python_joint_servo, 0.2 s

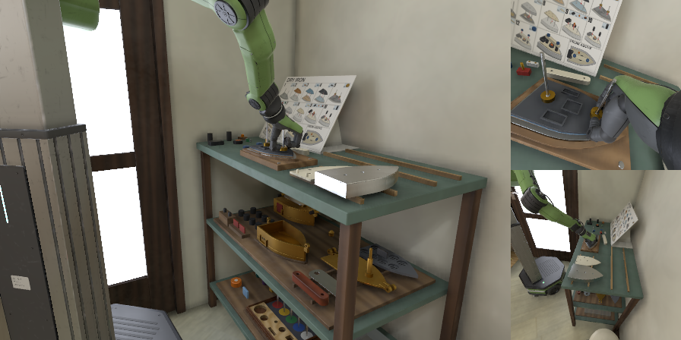R joints -41 62 95 -29 110, 326 -516 837, 25 16 -96, 62 -79 3, 12, tips 17 27 106, 18 64 107, 6 43 74, -10 40 65. Torso joints 800. Base. Camera -694 -645 1050, 94 20 -26, 21 -98 -1
arm.servo_j([-0.717, 1.084, 1.664, -0.500, 1.928])
arm.gripper.move(0.012)
arm.move_thumb(0.017, 0.027, 0.106)
arm.move_index(0.018, 0.064, 0.107)
arm.move_middle(0.006, 0.043, 0.074)
arm.move_ring(-0.010, 0.040, 0.065)
torso.move(0.800)
base.move(0.000, 0.000, 0.000)

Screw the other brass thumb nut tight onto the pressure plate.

arm.servo_j([-0.567, 0.930, 1.749, -0.960, 2.047])
arm.gripper.move(0.011)
arm.move_thumb(0.017, 0.029, 0.106)
arm.move_index(0.018, 0.063, 0.107)
